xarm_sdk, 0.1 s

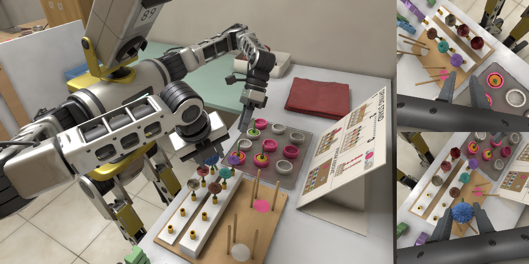R 398 -52 1074, 0 41 -91, 57 75 34, 39. L 360 183 1003, 0 -50 -86, -57 71 -42, 26. Base. Camera 655 -426 1489, -49 63 -60, 81 59 -4
right.set_servo_cartesian([397.8, -52.5, 1073.8, 159.7, -13.4, 147.7])
right.set_gripper_position(300)
left.set_servo_cartesian([359.6, 182.6, 1002.6, -154.2, -16.4, -149.2])
left.set_gripper_position(203)
base.move(0.0, 0.0, 0.0)

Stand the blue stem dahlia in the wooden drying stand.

right.set_servo_cartesian([394.8, -61.2, 1071.7, 168.0, -8.1, 146.4])
right.set_gripper_position(255)
left.set_servo_cartesian([350.0, 196.4, 989.7, -162.1, -12.1, -147.5])
